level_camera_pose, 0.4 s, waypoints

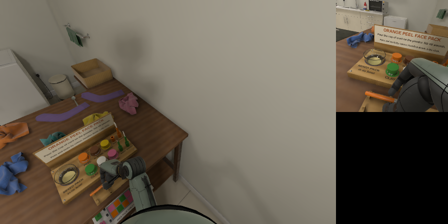R -302 737 272, -35 89 -30, -64 0 76, 9, tips 20 36 149, 21 76 150, 8 52 90, -13 48 80. Base. Head 0 44. Camera 814, 0 70 72, 100 0 0
R425684318465589470436500576009t500500500i500500500m500500500r500500500 B500500500 E500500

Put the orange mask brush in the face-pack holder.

R416696319465589470436500576009i500501501
